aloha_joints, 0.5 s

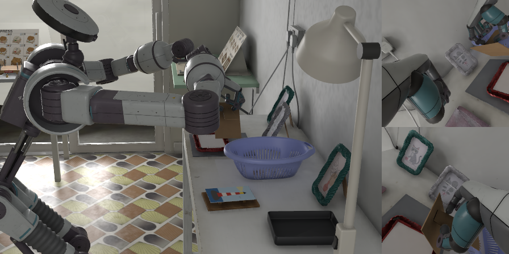R joints 119 35 -80 113 57 -97 84, 731 -38 160, -1 0 -100, 98 -19 -1, 18, tips 24 31 134, 25 83 136, 9 55 79. L joints 91 59 -48 110 80 -54 1, 772 210 175, 25 -22 -94, -70 63 -33, 0, tips 30 -54 100, 26 -60 154, 8 -55 93. Torso joints 406. Base. Camera 27 -1961 827, 26 90 -34, 96 -28 0
[1.582, 1.031, -0.834, 1.912, 1.394, -0.940, 0.026, 0.00, 0.030, -0.054, 0.100, 0.026, -0.060, 0.154, 0.008, -0.055, 0.093, 2.083, 0.610, -1.397, 1.969, 0.988, -1.687, 1.459, 0.15, 0.024, 0.031, 0.134, 0.025, 0.083, 0.136, 0.009, 0.055, 0.079, 0.406, 0.000, 0.000, 0.000]

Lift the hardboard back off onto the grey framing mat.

[1.584, 1.032, -0.832, 1.911, 1.397, -0.941, 0.024, 0.00, 0.031, -0.055, 0.100, 0.026, -0.060, 0.154, 0.008, -0.055, 0.093, 2.036, 0.600, -1.429, 1.786, 0.922, -1.546, 1.341, 0.02, 0.025, 0.048, 0.128, 0.028, 0.065, 0.128, 0.009, 0.055, 0.079, 0.405, 0.000, 0.000, 0.000]
